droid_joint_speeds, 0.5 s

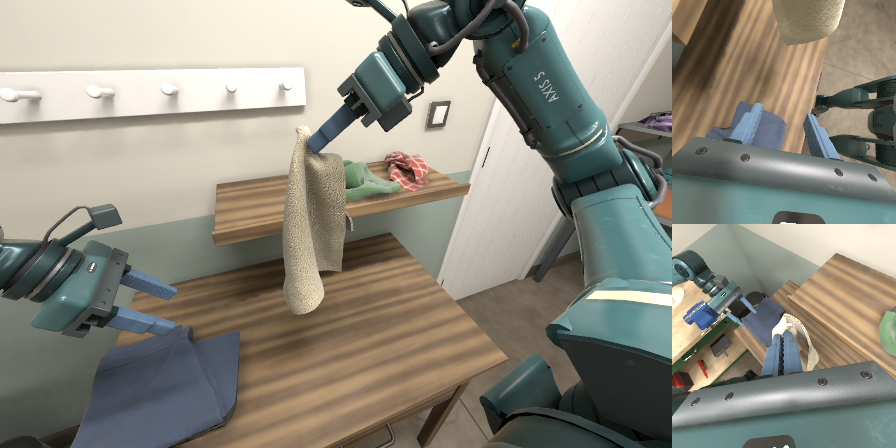R joints 93 63 -45 120 -76 83 17, 410 -182 1325, 51 54 -67, 72 -69 -1, 3. L joints 78 44 -70 107 104 -74 -33, 437 69 1106, -3 -57 -82, -100 5 0, 58. Torso joints 473. Base. Head -29 34. Camera 107 -42 1420, 72 -40 -56, -48 -88 0

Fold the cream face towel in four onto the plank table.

[-0.02, 0.32, 0.06, 0.17, 0.04, 0.09, 0.15, 0.99, 0.00, 0.00, 0.00, 0.00, 0.00, 0.00, 0.00, 0.47, 0.000, 0.000, 0.000, 0.000, 0.00, 0.00]
